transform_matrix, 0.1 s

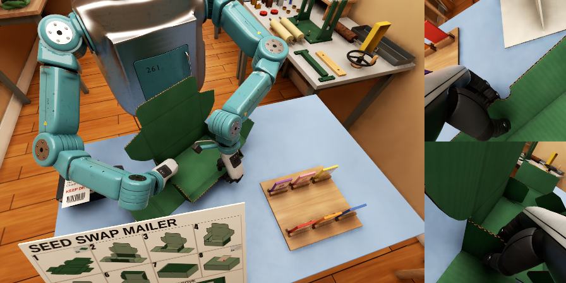R 416 -166 32, -32 -6 -95, -21 98 1, 0, tips 15 40 124, 21 51 125, 5 52 125. L 524 2 44, -36 -7 -93, -91 -17 37, 19, tips 15 -30 124, 21 -62 126, 4 -65 126. Base. Camera 759 -196 667, -48 31 -82, 54 84 0
right matrix: -0.924 -0.213 -0.319 0.416 -0.204 0.977 -0.063 -0.166 0.325 0.007 -0.946 0.032; gripper: 0.000; thumb: 0.015 0.040 0.124; index: 0.021 0.051 0.125; middle: 0.005 0.052 0.125
left matrix: 0.184 -0.915 -0.359 0.524 -0.983 -0.170 -0.072 0.002 0.004 0.366 -0.931 0.044; gripper: 0.019; thumb: 0.015 -0.030 0.124; index: 0.021 -0.062 0.126; middle: 0.004 -0.065 0.126
base: 0.000 0.000 0.000

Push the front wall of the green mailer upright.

right matrix: -0.923 -0.214 -0.319 0.415 -0.204 0.977 -0.067 -0.167 0.326 0.003 -0.945 0.029; thumb: 0.014 0.071 0.108; index: 0.019 0.027 0.114; middle: 0.005 0.042 0.119
left matrix: 0.184 -0.915 -0.360 0.524 -0.983 -0.170 -0.071 0.002 0.004 0.367 -0.930 0.043; gripper: 0.014; thumb: 0.015 -0.032 0.124; index: 0.021 -0.059 0.125; middle: 0.004 -0.062 0.125
